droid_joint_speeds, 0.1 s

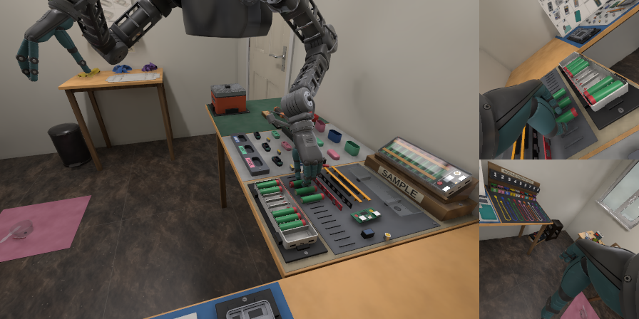R joints 49 18 -50 111 22 -104 54, 529 -36 313, 0 0 -100, 100 0 0, 96, tips 15 -12 123, 21 106 124, 4 106 125, -13 107 122. L joints -62 4 25 130 -7 -49 58, 143 476 24, -1 0 -100, -52 -86 0, 11, tips 15 -29 124, 15 -65 125, 7 -44 74, -10 -40 66. Torso joints 456. Base. Camera 659 715 431, -61 -58 -53, -69 73 0

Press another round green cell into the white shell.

[0.00, 0.00, 0.00, 0.00, 0.00, 0.00, 0.00, 0.00, 0.000, 0.000, 0.000, 0.000, 0.000, 0.000, 0.000, 0.000, 0.000, 0.000, 0.000, 0.000, 0.04, -0.01, -0.02, -0.06, -0.03, 0.03, 0.00, 0.94, -0.002, -0.044, -0.001, 0.002, 0.043, 0.000, 0.000, 0.000, 0.000, 0.000, 0.000, 0.000, 0.000, 0.000, 0.000, 0.00]
